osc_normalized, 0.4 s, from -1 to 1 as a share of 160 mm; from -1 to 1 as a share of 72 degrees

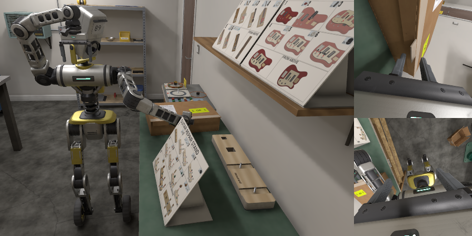R 278 22 512, 0 0 -100, 0 -100 0, 110. L 156 617 110, -84 39 -37, -34 16 93, 36. Base. Camera 1545 322 783, -90 14 -42, 14 99 4

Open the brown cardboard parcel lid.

[0.000, 0.000, 0.000, 0.000, 0.000, 0.000, -1.00, -0.091, 0.001, 0.284, -0.001, -0.030, 0.001, 0.35, 0.000, 0.000, 0.000]
